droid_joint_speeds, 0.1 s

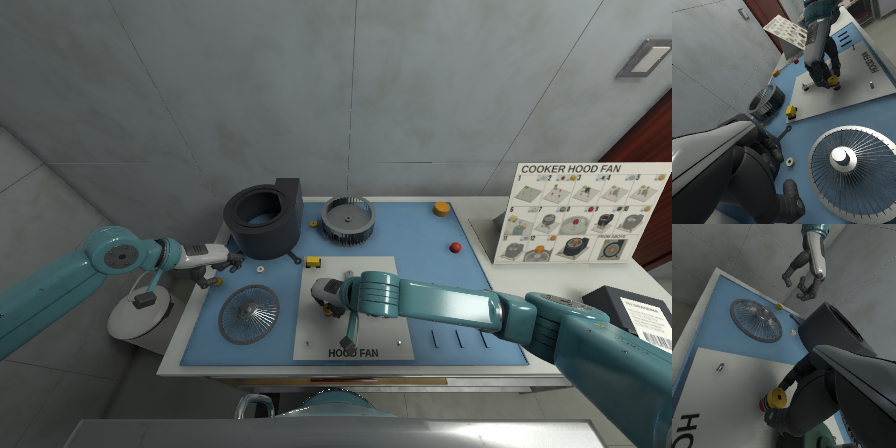R joints 45 26 -80 116 24 -65 35, 342 19 851, 0 0 -100, 62 78 -1, 16, tips 15 25 124, 15 68 125, 7 44 66. L joints 13 61 -21 117 71 -57 -21, 398 274 903, 0 0 -100, -63 78 0, 16, tips 17 -25 107, 17 -69 108, 6 -44 74. Torso joints 351. Base. Head 0 49. Camera 132 0 1405, 66 0 -75, 0 -100 0

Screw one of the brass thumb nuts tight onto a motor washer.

[-0.01, -0.21, -0.02, -0.11, -0.07, -0.09, 0.04, 0.82, 0.000, 0.000, 0.000, 0.000, 0.000, 0.000, 0.000, 0.000, 0.000, -0.01, 0.01, 0.01, -0.01, 0.02, 0.01, -0.02, 0.83, 0.000, 0.000, 0.000, 0.000, 0.000, 0.000, 0.000, 0.000, 0.000, 0.000, 0.000, 0.000, 0.00, 0.00, 0.00]
